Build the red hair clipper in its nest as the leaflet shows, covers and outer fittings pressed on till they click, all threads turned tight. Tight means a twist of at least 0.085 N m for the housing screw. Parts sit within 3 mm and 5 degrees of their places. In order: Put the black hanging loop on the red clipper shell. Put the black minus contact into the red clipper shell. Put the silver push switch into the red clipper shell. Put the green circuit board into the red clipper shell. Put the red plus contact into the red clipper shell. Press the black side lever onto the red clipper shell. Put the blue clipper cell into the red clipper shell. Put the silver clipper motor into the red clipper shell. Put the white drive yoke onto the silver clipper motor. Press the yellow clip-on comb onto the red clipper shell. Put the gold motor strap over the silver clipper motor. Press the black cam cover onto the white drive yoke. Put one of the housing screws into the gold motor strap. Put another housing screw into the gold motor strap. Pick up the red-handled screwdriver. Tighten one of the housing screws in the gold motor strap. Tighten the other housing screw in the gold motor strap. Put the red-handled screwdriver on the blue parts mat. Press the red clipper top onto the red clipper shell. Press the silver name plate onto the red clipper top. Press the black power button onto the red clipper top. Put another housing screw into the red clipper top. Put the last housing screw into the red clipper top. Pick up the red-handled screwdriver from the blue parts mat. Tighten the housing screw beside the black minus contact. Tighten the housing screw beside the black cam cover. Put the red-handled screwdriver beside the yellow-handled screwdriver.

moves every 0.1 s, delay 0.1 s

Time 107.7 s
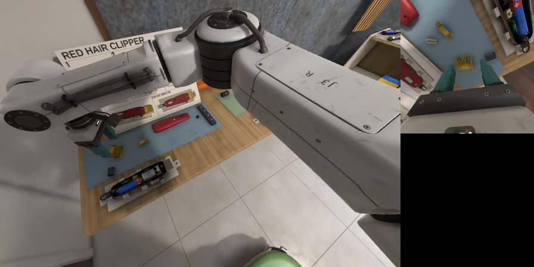C554 R424599307500600499506499400059e509528310 E472554

R496514502501501501500e495506497
Re500503500
hold
hold
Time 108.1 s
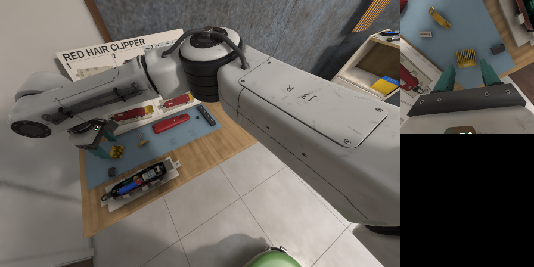C554 R421606309500600500503500400059e506531308 E472554

hold
hold
hold
R500504500
R500509500
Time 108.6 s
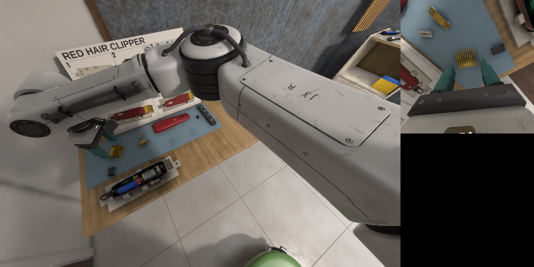C554 R421605309500600500503500400059e506531308 E472554

R500511500
R500511500
R500510500
R500507500
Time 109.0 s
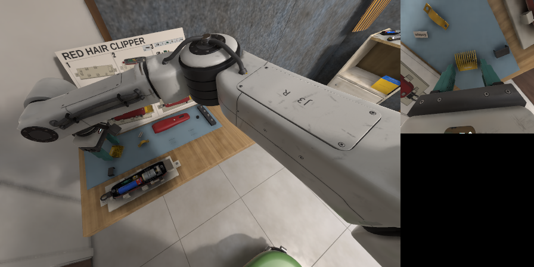C554 R421610309500600500503500400059e505534307 E472554

R500503500
R500502500
hold
hold
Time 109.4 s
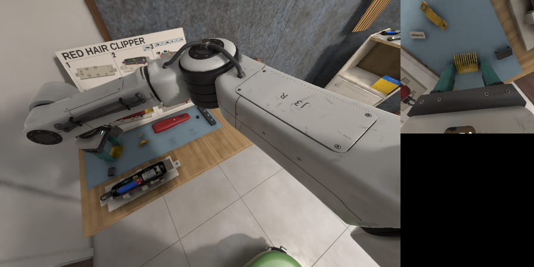C554 R421612309500600500503500400059e505535307 E472554

R500499499500500500479
hold
hold
hold
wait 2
